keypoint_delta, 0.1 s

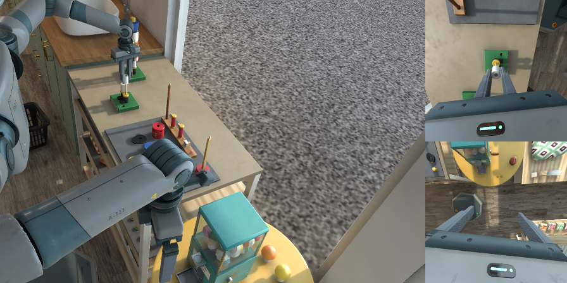R -8 685 397, 0 100 0, 33 0 -94, 128. L -274 994 1481, 0 100 0, -76 0 -65, 25. Base. Camera 1168, 11 67 74, 99 -16 0

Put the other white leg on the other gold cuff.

R500500500500500500500500500 L500503500519500516481500485 B500500500
